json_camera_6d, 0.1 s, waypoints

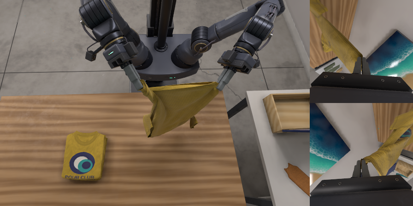R -46 -53 556, 50 85 16, 19 -29 94, 3. L 217 -57 648, -54 84 8, 37 32 -87, 3. Base. Camera 1892, 6 -37 -93
{"right": {"position": [-0.046, -0.053, 0.556], "rotation": [-0.842, 0.441, 0.312, 0.194, -0.292, 0.937], "gripper": 0.003}, "left": {"position": [0.217, -0.057, 0.648], "rotation": [0.754, 0.447, 0.482, 0.369, 0.319, -0.873], "gripper": 0.003}, "base": [0.000, 0.000, 0.000]}

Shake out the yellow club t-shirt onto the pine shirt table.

{"right": {"position": [-0.045, -0.056, 0.564], "rotation": [-0.858, 0.511, 0.056, -0.053, -0.195, 0.979], "gripper": 0.004}, "left": {"position": [0.239, -0.064, 0.595], "rotation": [0.865, 0.461, 0.201, 0.122, 0.196, -0.973], "gripper": 0.000}, "base": [0.000, 0.000, 0.000]}
